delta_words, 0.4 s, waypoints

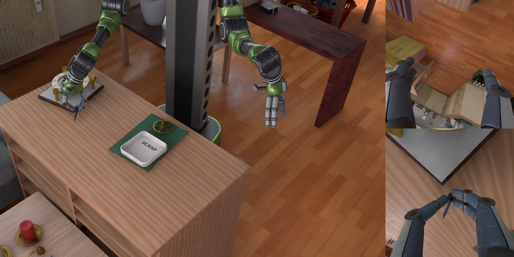R -458 1229 1480, 2 100 1, 93 -2 38, 7, tips 0 -11 144, 12 13 145, -12 13 145. L 354 1016 1204, 15 88 -45, 48 33 81, 126, tips 0 75 145, 12 -74 147, -12 -74 147. Base. Camera 2073, 3 67 74, 100 -4 0

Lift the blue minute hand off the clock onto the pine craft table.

R left 27 up 57 away 79 tipaway 0 close 1t500500501i500499500m500498499 L left 1 up 1 away 1 tipaway 0 B500500500
